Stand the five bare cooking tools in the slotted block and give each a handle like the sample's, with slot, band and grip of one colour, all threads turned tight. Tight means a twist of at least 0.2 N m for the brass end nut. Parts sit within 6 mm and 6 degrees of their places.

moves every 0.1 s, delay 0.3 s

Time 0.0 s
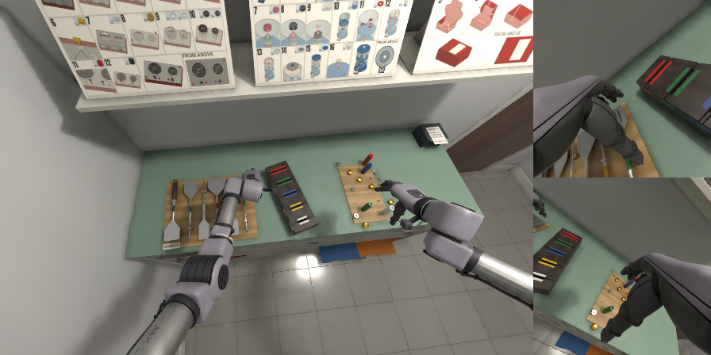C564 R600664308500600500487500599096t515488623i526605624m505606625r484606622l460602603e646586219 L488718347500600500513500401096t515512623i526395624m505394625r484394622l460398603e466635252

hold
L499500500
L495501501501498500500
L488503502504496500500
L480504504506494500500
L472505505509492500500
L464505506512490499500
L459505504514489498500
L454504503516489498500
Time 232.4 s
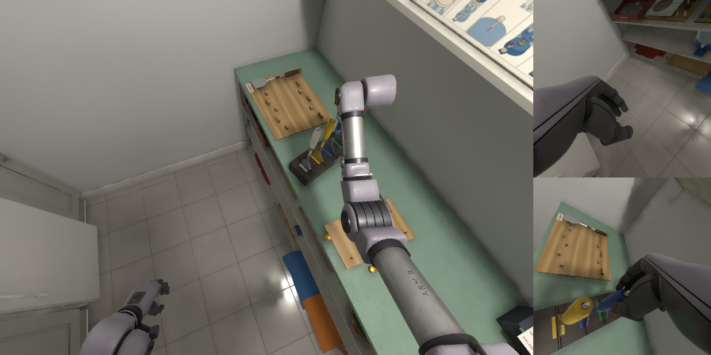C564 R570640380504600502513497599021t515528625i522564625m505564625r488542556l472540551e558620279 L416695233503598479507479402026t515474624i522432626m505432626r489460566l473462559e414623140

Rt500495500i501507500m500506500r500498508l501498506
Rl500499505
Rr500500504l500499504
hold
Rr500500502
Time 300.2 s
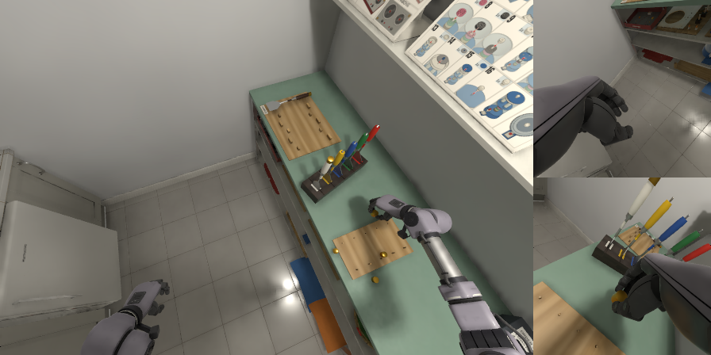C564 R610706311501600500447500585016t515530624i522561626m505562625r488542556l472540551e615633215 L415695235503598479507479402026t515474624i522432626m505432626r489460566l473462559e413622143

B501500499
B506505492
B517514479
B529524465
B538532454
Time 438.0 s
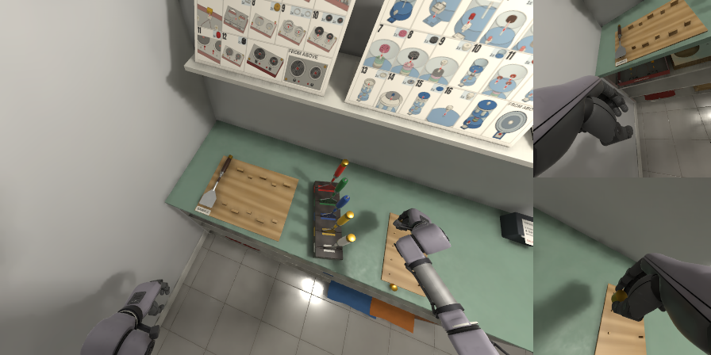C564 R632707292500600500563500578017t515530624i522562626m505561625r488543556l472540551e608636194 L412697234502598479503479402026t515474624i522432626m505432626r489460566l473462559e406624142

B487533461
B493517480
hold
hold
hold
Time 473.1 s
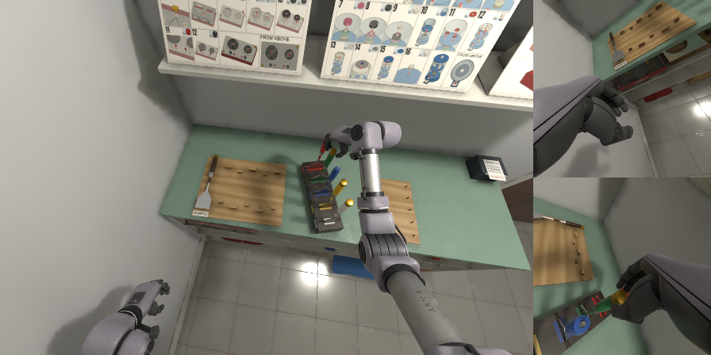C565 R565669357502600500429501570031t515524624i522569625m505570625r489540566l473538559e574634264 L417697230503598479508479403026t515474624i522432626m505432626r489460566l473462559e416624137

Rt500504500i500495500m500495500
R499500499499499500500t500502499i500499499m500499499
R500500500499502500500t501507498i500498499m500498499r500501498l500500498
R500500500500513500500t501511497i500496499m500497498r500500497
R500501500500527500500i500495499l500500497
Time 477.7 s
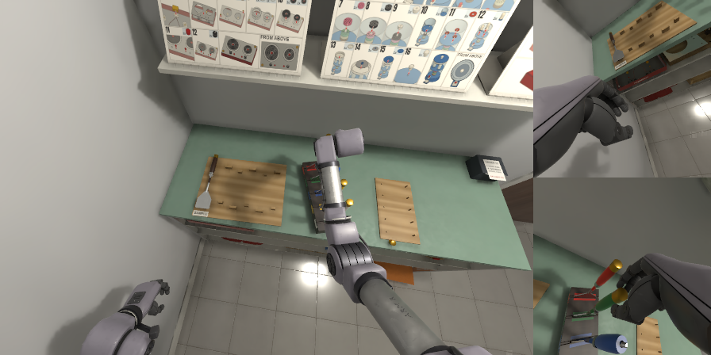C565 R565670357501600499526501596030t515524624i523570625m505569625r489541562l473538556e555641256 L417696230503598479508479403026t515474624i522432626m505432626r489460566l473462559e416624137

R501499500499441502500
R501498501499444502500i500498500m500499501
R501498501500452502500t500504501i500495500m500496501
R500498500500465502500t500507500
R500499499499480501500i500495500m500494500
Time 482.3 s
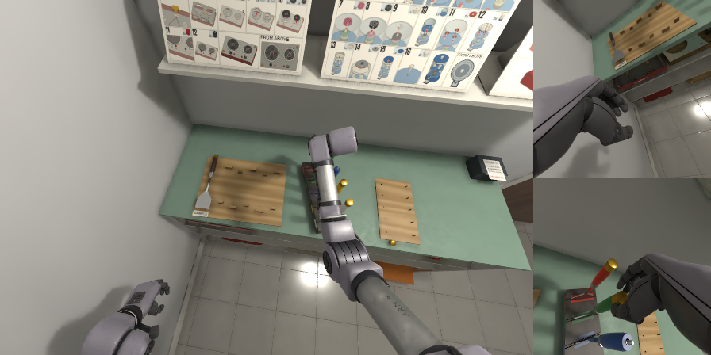C565 R565670357501600499542500591029t515525624i522568625m505569625r488541561l473538556e552640256 L417696230503598479508479403026t515474624i522432626m505432626r489460566l473462559e416624137

R500499501500441501500t500501501i500498500m500498500r500500501
R501498501500451502500t500504501i499494500m500495500
R500498500500463502500t500508500
R500499499499480502500t500506500i499494500m500495500
R500500500499492501500t500506500i500496500m500495500
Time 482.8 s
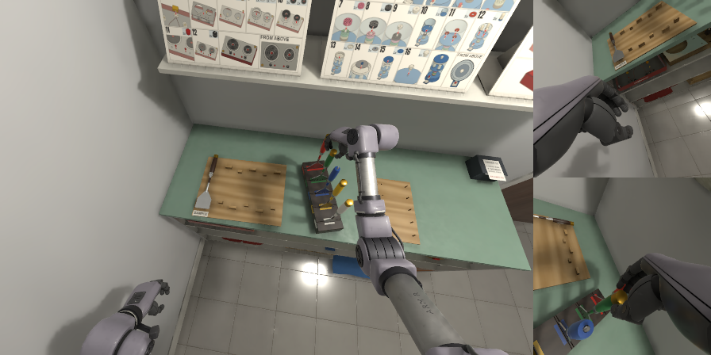C565 R565670357502600500438501578030t515524624i522569626m505569625r489540565l473537559e573636261 L417697230503598479508479403026t515474624i522432626m505432626r489460566l473462559e416624137

R500500500t501503499i500497499m500499499
R500500500500502500500t501510497i500495498m500497498r500500498l500501498
R500500500500514500500t502516495i499492497m500495497r500500497l500500497
R500500500500528500500
R499500500500543500500t502515495i499491497m500493498r500500497l500500498
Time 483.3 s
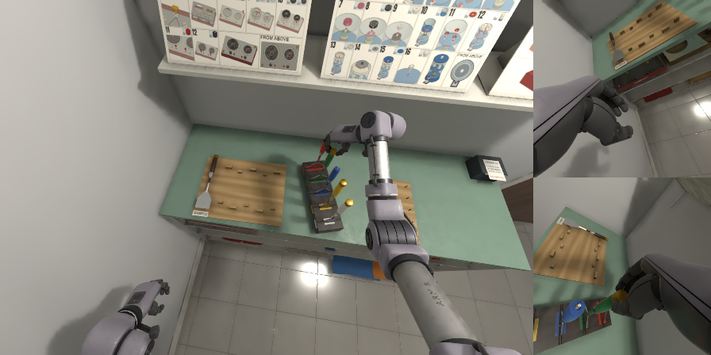C565 R565669357500600500414500552019t515529625i522563626m505563626r489540566l473537559e576629268 L417697230503598479508479403026t515474624i522432626m505432626r489460566l473462559e416624137

R499500500500554500500i499490497r500500497l500500498
R499500501500559500500l500500498
R499500501501561500500r500500497l500500498
R499500501501562499500
R500500501500561499500r500501497l500501498
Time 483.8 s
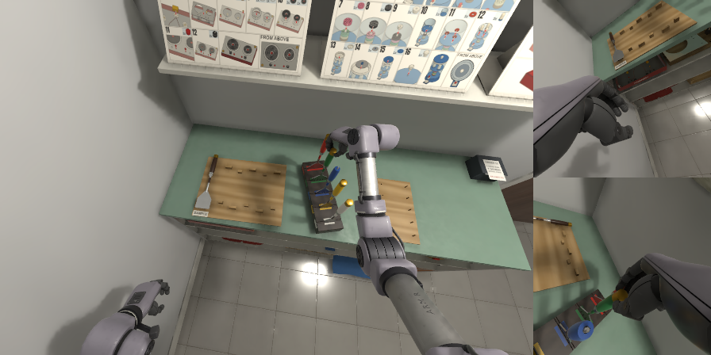C565 R565670357500600499457501590017t514531624i522563625m505563625r489540562l473538556e570639258 L417697230503598479508479403026t515474624i522432626m505432626r489460566l473462559e416624137

R500500501500560499500
R500500501500560499500
R499500501499561499500i499491498r500501498l500501499
R500500501499559499500
R500500500499550499500
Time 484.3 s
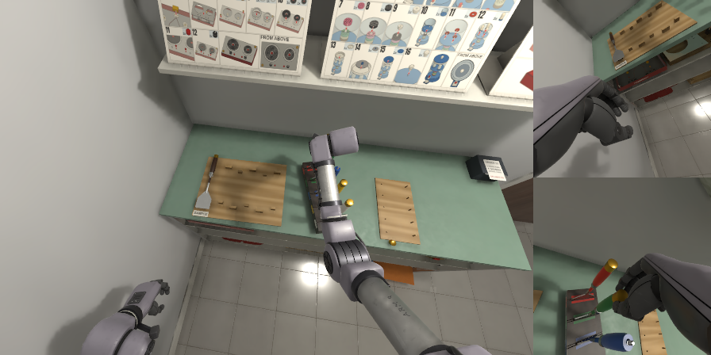C565 R565670357499600500561501579017t514530624i522562625m505562625r488541558l473538553e550639258 L417697230503598479508479403026t515474624i522432626m505432626r489460566l473462559e416624137

R500500499499538499500t503516496r500501500l500501499
R501500499499521499500
hold
R500500499
hold
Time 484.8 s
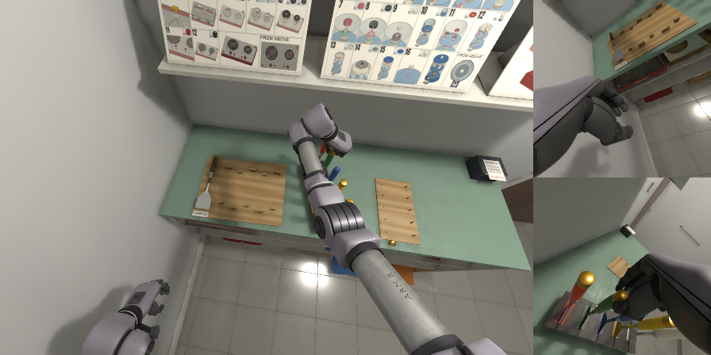C565 R565670358500600501600500497017t514531624i522562626m505562625r488542556l472539552e543619277 L417697230503598479508479403026t515474624i522432626m505432626r489460566l473462559e416624137

Rt502512497i499493498m500496499
Rt501504499i500498499m500499499
Rt500499500i500501500m500501500
R500500500500499500500
R500500500500497500500t500499500i500501500m500501500
R500499500500487500500t500499500i500501500m500501500
R500498500500475500500t500497500i500503500m500503500
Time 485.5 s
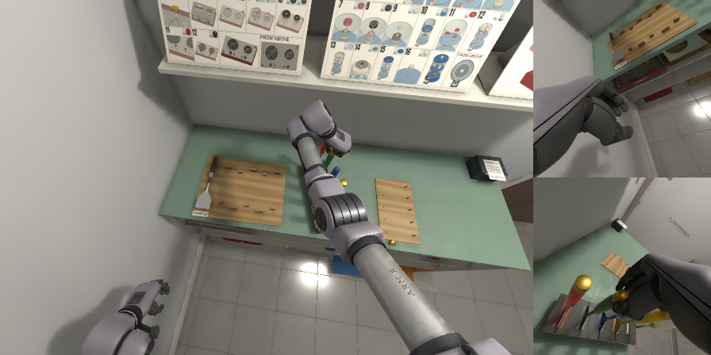C565 R565670358500600500600500490019t514529625i522564626m505564625r488543556l472540551e543616278 L417697230503598479508479403026t515474624i522432626m505432626r489460566l473462559e416624137

R500499499500460500500t500494500i501507500m500506500r500499503l500499502
R499499499500449500500t501496500i501505500r500499505l500498505
R500500499500444500500m500503500r500499505l501498506
R500500500500444500500r500499505l500499505
R500500500500444500500r500499505l500500504
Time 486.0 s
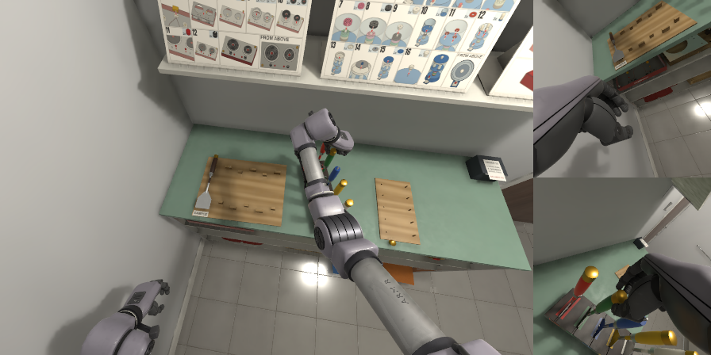C565 R565669358500600500594500535028t514525625i522569626m505568625r488542557l472539552e544627270 L417696230503598479508479403026t515474624i522432626m505432626r489460566l473462559e416624137

R500500499501444500500i500500499r500499504
R501499500501443501500r500499503
R501499500500445501500
R500499500500454501500
R499499500500466502500
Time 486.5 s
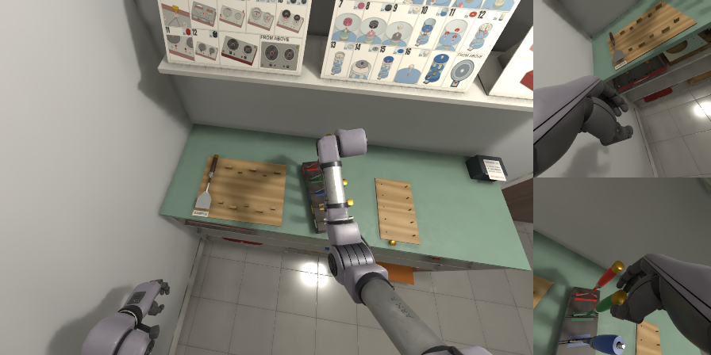C565 R565669357501600500520500598031t515524625i523570625m505570625r489541565l473538559e554641256 L417696230503598479508479403026t515474624i522432626m505432626r489460566l473462559e416624137

R500499500500480502500
hold
hold
hold
hold
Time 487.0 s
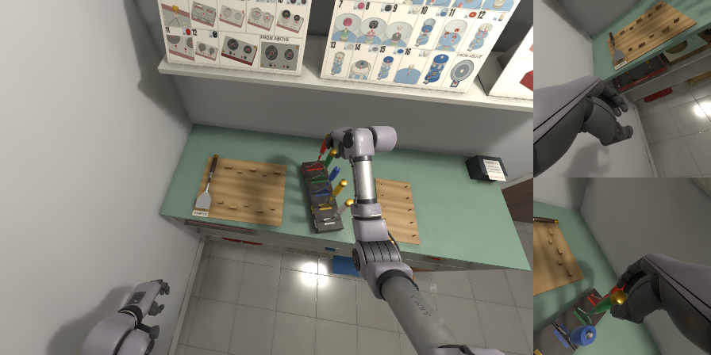C565 R565669357501600501458500591031t515524625i523570625m505570625r489540566l473538559e569639258 L417697230503598479508479403026t515474624i522432626m505432626r489460566l473462559e416624137

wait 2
Rt500504500i500498500m500497500
R500501500500501500500t500508500i499494500m500493500
Rt500511500i499491500m500490500
Rt500505500i499489500m500490500
Rt500501499i500498500m500500499
Rt502518493i500495498m500494496r500500498l500500499
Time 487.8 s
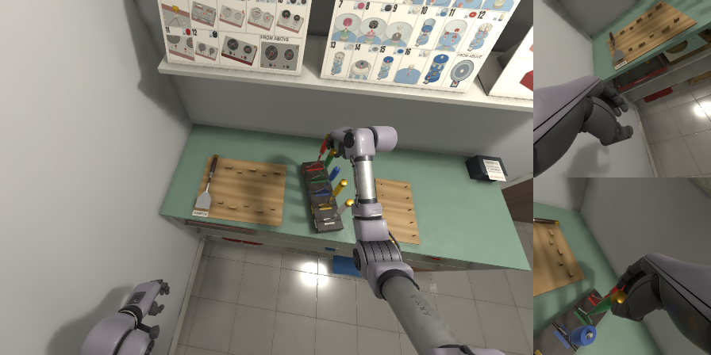C565 R565669357500600500459500591022t515528625i522567625m505566625r489540566l473538559e570639258 L417697230503598479508479403026t515474624i522432626m505432626r489460566l473462559e416624137

Rt504536484i499489495m500488493r500500497l500500497
R500499500500502500500t504535484i499486494m500484493
R500499500500511500500t503530487i499486495m500484493r500500497
R500499501500523500500r500500497l500500498
R499500501500536500500t504531486i499486494m500483492l500500498
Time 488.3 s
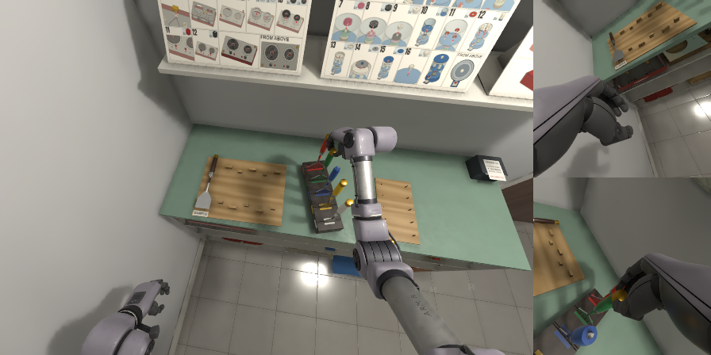C565 R565669357500600500459500591015t515533624i522563625m505564625r489540564l473538557e570639258 L417697230503598479508479403026t515474624i522432626m505432626r489460566l473462559e416624137

R499499501500545500500t505535483i499484494m500481491r500500497l500500498
R499499500500550500500t507539480i499482493m500479490l500501498
R499499501500550499500t508541478i499481493m500478489r500501497l500501498
R499499501500545499500l500501498
R499499501500539499500r500501498l500501498
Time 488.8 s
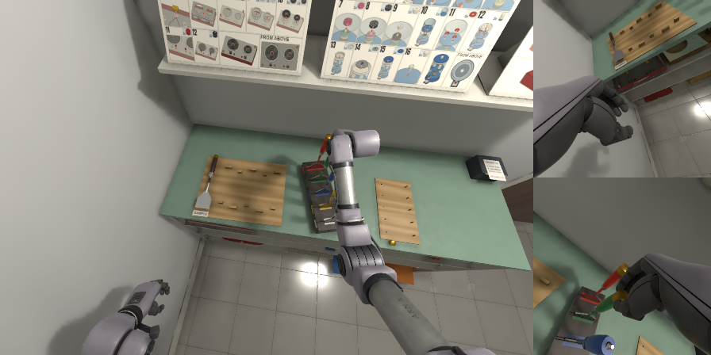C565 R565669357499600500514500599015t513533624i522562624m505564625r489540560l473538554e560642255 L417697230503598479508479403026t515474624i522432626m505432626r489460566l473462559e416624137

R500499501500532499500
R500499501500527499500
R501499500499522500500i499483493r500501499l500501499
R500499500499518500500
R500499501500515500500t512541477m500477488r500501499
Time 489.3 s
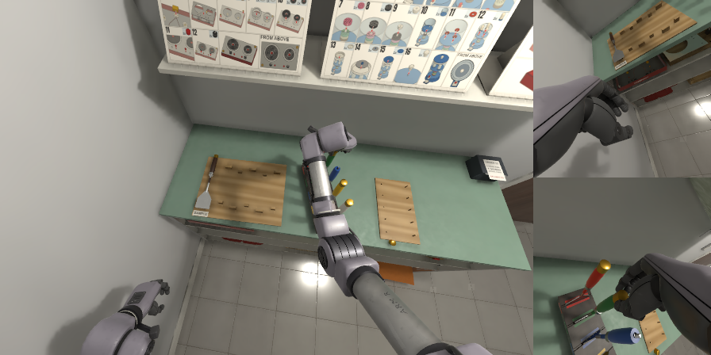C565 R565669358500600501576500565014t511533624i522560624m505564625r488541557l472540552e547637260 L417696230503598479508479403026t515474624i522432626m505432626r489460566l473462559e416624137

R500499500500513500500
R500499500500511500500
R500499500500510500500t513541477r500501500
R500499500499509500500
R500499500499508500500
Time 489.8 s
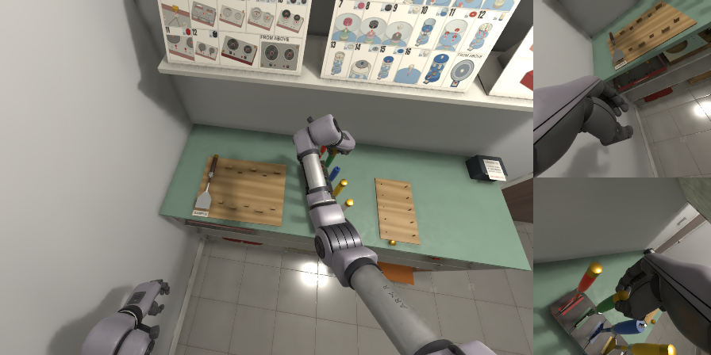C565 R565669357500600500591500541014t510533623i522560624m505564625r488542556l472541551e545632265 L417697230503598479508479403026t515474624i522432626m505432626r489460566l473462559e416624137

R500499500500505500500
Rt514541477
hold
R500499500500499501500
R500499500500492501500
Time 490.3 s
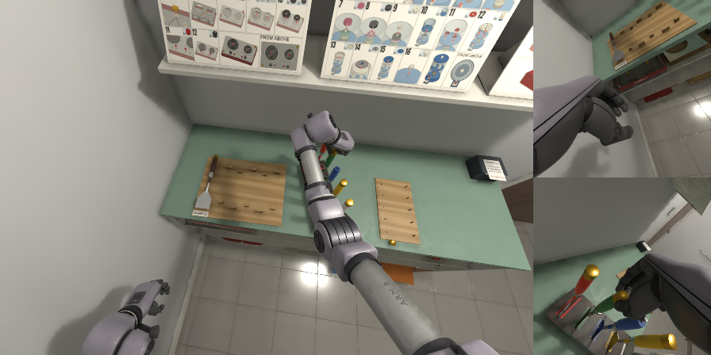C565 R565669357501600500595499530014t511533623i522560624m505564625r488543556l472541551e544629268 L417697230503598479508479403026t515474624i522432626m505432626r489460566l473462559e416624137

R500499500500486500500t508540478
R500499500500489500500
hold
Rt504539478i499483492
hold
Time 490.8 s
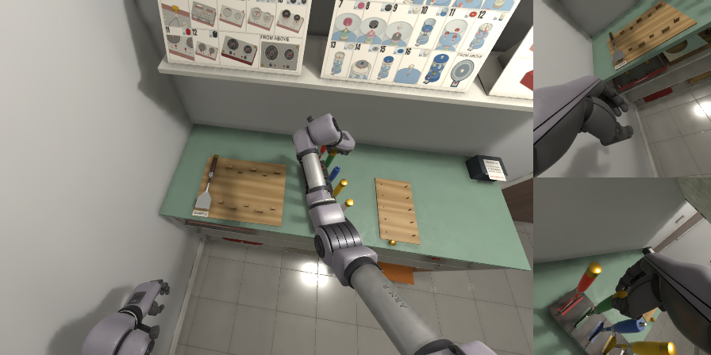C565 R565669357500600500590500543013t519534624i522561624m505563625r488543556l472541551e544631266 L417697230503598479508479403026t515474624i522432626m505432626r489460566l473462559e416624137

hold
hold
hold
R500498501t503539479
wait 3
R499499501500498500500
R498499501500497500500t502531486i499487495m500483492
R498499501t500511497i500496499m500494498
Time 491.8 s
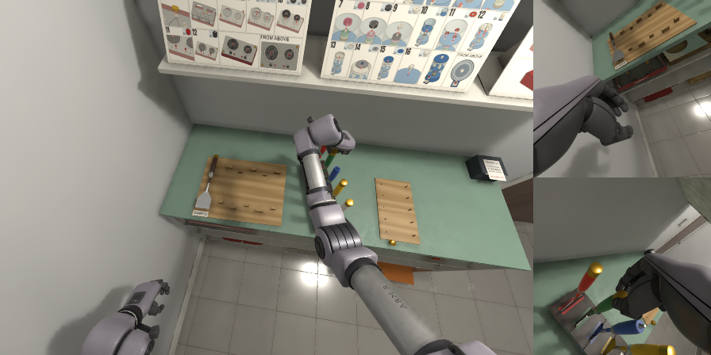C565 R565669358500600500590500544013t518534624i522561624m505563625r488543556l472541551e545632265 L417697230503598479508479403026t515474624i522432626m505432626r489460566l473462559e416624137

R499499500500499500500t500499500i500501500m500501500
hold
R500499500i500501500m500501500
Rt500500499
Rt500498500i500503500m500502500
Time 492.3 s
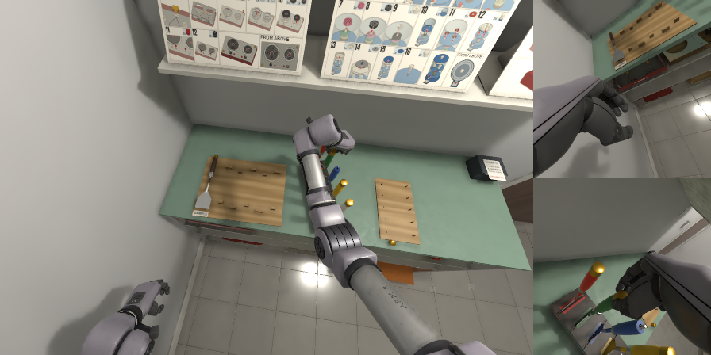C565 R564669358500600500588500547015t518532624i522562624m505564625r488543556l472541551e544632265 L417697230503598479508479403026t515474624i522432626m505432626r489460566l473462559e416624137

Rt499492499i501508500m500507499r500499503l500499502
Rt498488500i501510500m500510499r500498506l501498505
Rt497491500i501508501m500507500r500497507l501497505
Rt498496501i500503501m500502501r500498506l501498506
Rt499500501m500498501r500499504
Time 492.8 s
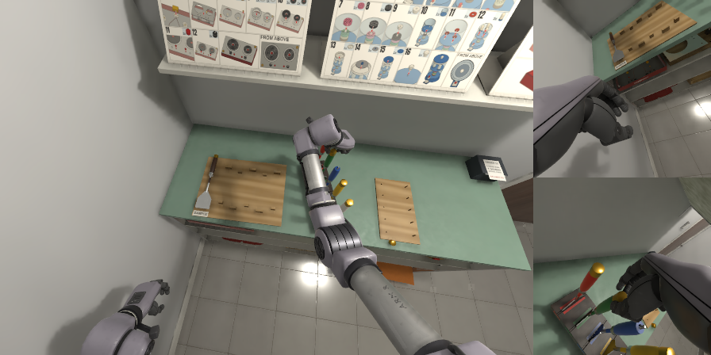C565 R564668358500600500588500547026t518527624i522567624m505569625r488543557l472540552e544632265 L417697230503598479508479403026t515474624i522432626m505432626r489460566l473462559e416624137

Rr500500503l500500503
hold
hold
hold
hold
R500501500
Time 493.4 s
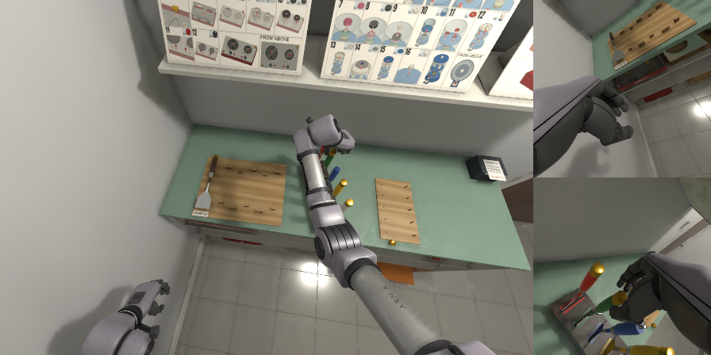C565 R564668358500600500588500547036t516521625i523572625m505572625r489540566l473538559e544632265 L417697230503598479508479403026t515474624i522432626m505432626r489460566l473462559e416624137

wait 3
R500494500
R501487499t499499500i500501500m500502500
R508483494501502500500
R519484487502505500500
R534491477504509500500i500501500
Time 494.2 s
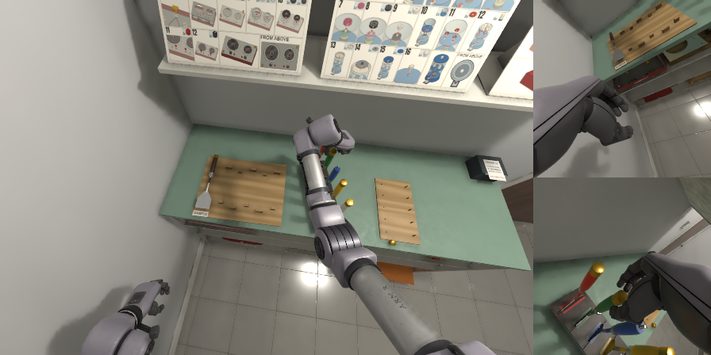C565 R564668358500600500588500547036t516521625i523572625m505572625r489540566l473538559e544632265 L417697230503598479508479403026t515474624i522432626m505432626r489460566l473462559e416624137

R544500470506512501500
R549509464506513501500
R548513463506512500500
R543519463506511500500
R541526461506510500500
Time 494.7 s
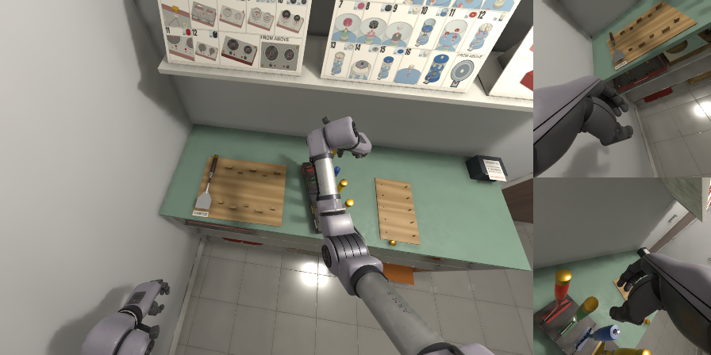C565 R577662349500600506593498536039t515520625i523574625m505574625r489540566l473538559e552638259 L417697230503598479508479403026t515474624i522432626m505432626r489460566l473462559e416624137

R538530461505508500500
R537532461505507500500
R535533462505507501500
R535535461505508501500
R534535462505507500500
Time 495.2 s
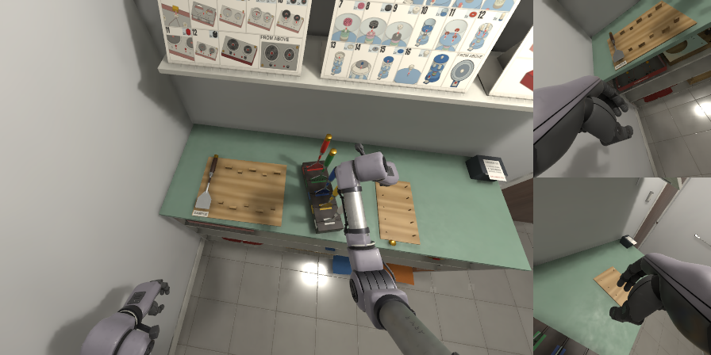C565 R600674330501599517598496517039t515520625i523574625m505574625r489540566l473538559e570650238 L417697230503598479508479403026t515474624i522432626m505432626r489460566l473462559e416624137

R533538462505506500500
R530540463504506501500
R529542464504506501500
R527543466504505501500
R526546465504504501500
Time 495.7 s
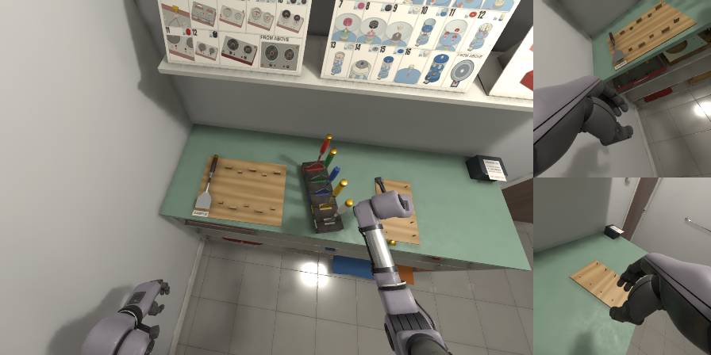C565 R619692311503597526600496505039t515520625i523574625m505574625r489540566l473538559e588651215 L417697230503598479508479403026t515474624i522432626m505432626r489460566l473462559e416624137

R524546466504504501500
R523545467504504501500
R522544468503504501500
R521541470503504501500
R515530479503503501500
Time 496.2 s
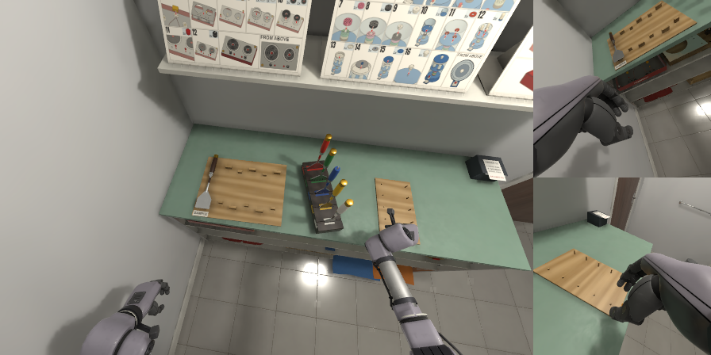C565 R633715292504594533600498495039t515520625i523574625m505574625r489540566l473538559e596648200 L417697230503598479508479403026t515474624i522432626m505432626r489460566l473462559e416624137

R510519486
R505509494
hold
hold
hold
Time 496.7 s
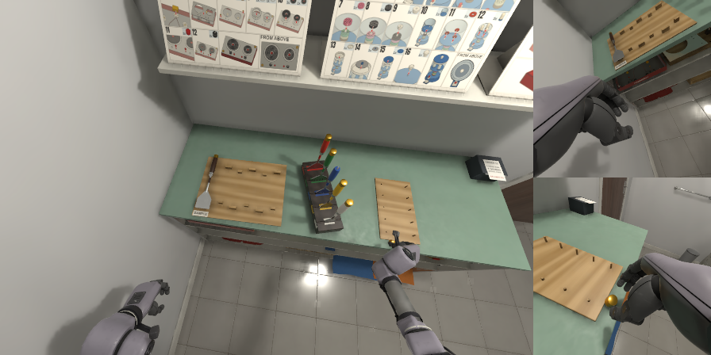C565 R643733280504593537599500490039t515520625i523574625m505574625r489540566l473538559e597647197 L417697230503598479508479403026t515474624i522432626m505432626r489460566l473462559e416624137

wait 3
R501505502500501500500
R503510504
R504515507
R505517507500500499500t500503500i500498500m500498500
R503516507t500506500i500495500m500495500
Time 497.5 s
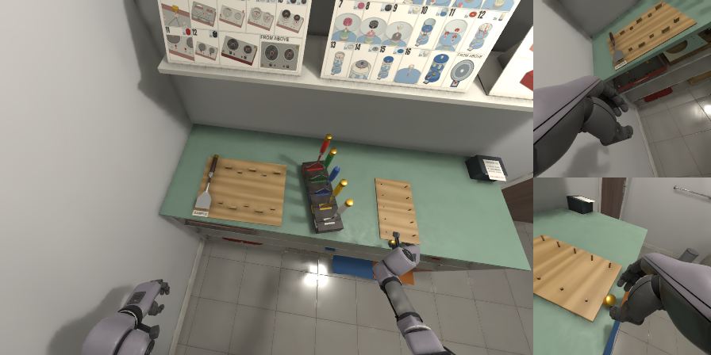C565 R643735279504593537599500489039t515520625i523574625m505574625r489540566l473538559e596648198 L417697230503598479508479403026t515474624i522432626m505432626r489460566l473462559e416624137

R501514505t500506500m500495500
R500510504t500506500i500495500m500495500
R500506502t500505500i500495500m500495500
Rt500505500i500495500m500495500
Rt500505500i499495500m500495500
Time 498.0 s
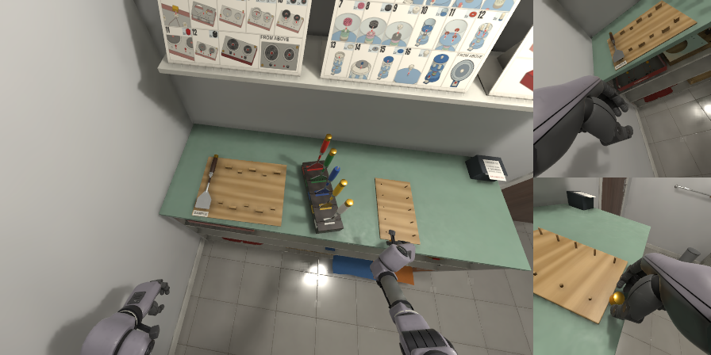C565 R645743283505593537599499489030t515525625i523570625m505570625r489540566l473538559e592650209 L417697230503598479508479403026t515474624i522432626m505432626r489460566l473462559e416624137

Rt500505500i499495500m500494500
Rt500501500i500499500m500499500
Rt501506498i500497499m500498499
Rt501512496i500495498m500496497r500500497l500500498
Rt502515495i499493498m500494497
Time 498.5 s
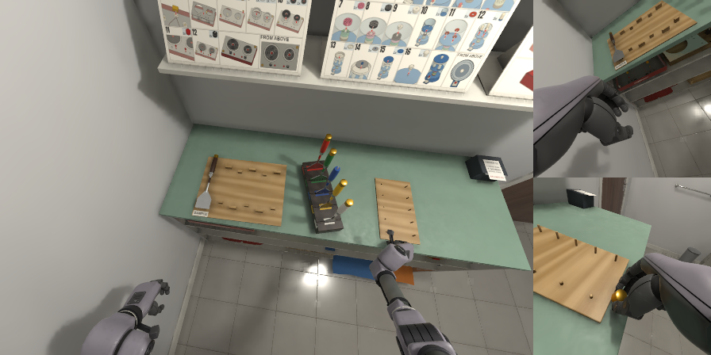C565 R645744283505593537599499489019t515530625i522564626m505564626r489540566l473538559e592650211 L417697230503598479508479403026t515474624i522432626m505432626r489460566l473462559e416624137

Rr500500497l500500497
Rm500493498r500500497
Ri499492498l500500498
R500499500r500500497l500500498
R500493500
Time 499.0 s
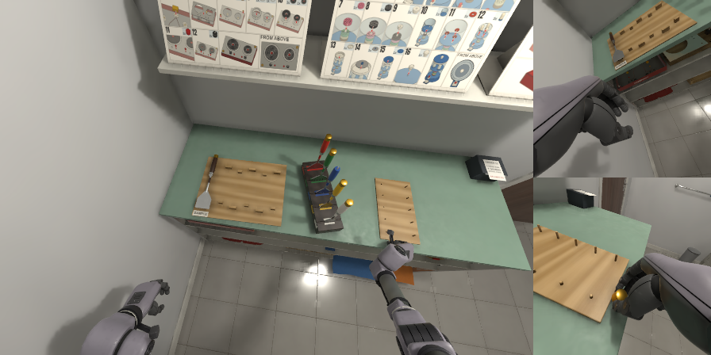C565 R645744283505593537599499489017t515532624i522564626m505564625r489540563l473538557e592650211 L417697230503598479508479403026t515474624i522432626m505432626r489460566l473462559e416624137

R500486501m500493497r500501497l500501498
R498474502499498500500
R493464505499494499500r500501497l500501498
R484456512498485497500
R476454519498478496500
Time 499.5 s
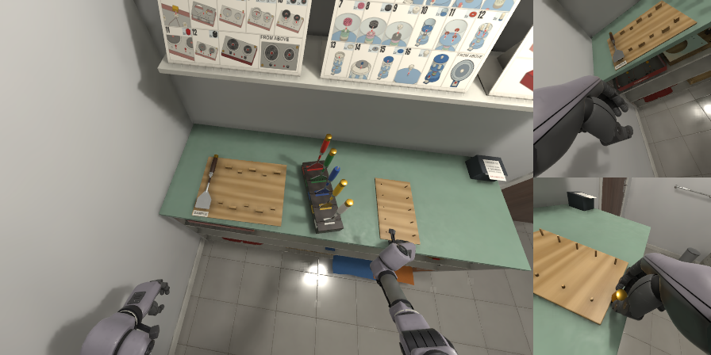C565 R645740284505593537599499489017t515531624i522564626m505564625r488541559l473538554e593650208 L417697230503598479508479403026t515474624i522432626m505432626r489460566l473462559e416624137

R470450524497473496500r500501499l500501499
R468449525497472495500
R467449526497471495500
R467449526497471495500
R467449526497470495500
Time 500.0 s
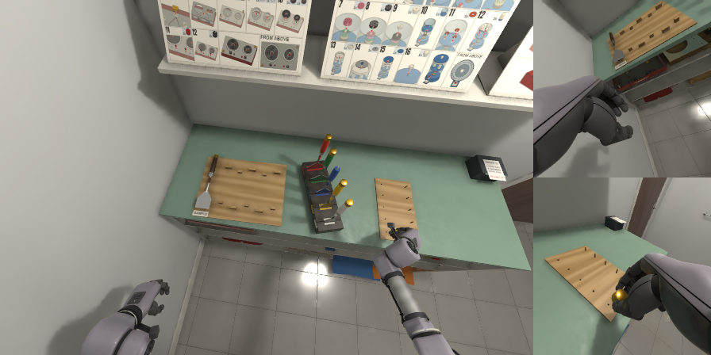C565 R633717292499594533597493523017t515531624i522563626m505563625r488542556l472539552e600645194 L417697230503598479508479403026t515474624i522432626m505432626r489460566l473462559e416624137

R467450526497471495500
R467453526497471496500
R466455528497470496500
R466462527497470495500
R465465528497469495500
